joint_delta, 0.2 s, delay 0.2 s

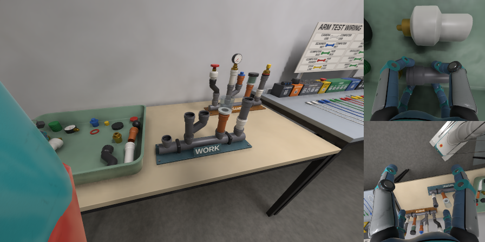R joints 109 40 -81 78 -67 94 151, 486 -99 465, 0 0 -100, 0 100 0, 126, tips 0 -73 123, 72 0 123, 0 72 123, -72 0 123. L joints -31 40 51 62 51 -75 35, -17 771 26, 4 7 -100, 20 -98 -6, 49, tips 0 28 123, 34 0 123, 0 -35 123, -28 0 123. Torso joints 524. Base. Head 43 33. Camera 141 61 397, 61 57 -55, 68 -73 0

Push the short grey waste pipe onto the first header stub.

R500501500501500500500500t500500500i500500500m500500500r500500500 L486501508528505481513483t500476488i465500483m500536482r533500481 B500500500
